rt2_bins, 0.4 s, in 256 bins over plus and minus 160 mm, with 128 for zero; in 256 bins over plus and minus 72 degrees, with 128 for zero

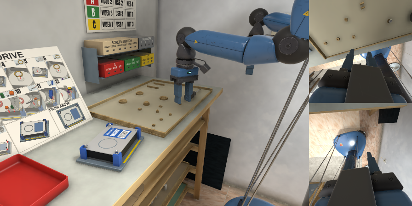R 218 -223 154, 0 0 -100, -4 -100 0, 40. L 456 63 81, 0 0 -100, -62 -79 0, 39. Base. Camera 300 830 360, 31 -88 -36, -94 -34 2

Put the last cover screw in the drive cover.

0 128 128 128 128 128 128 146 153 52 128 128 128 105 150 128 128 128
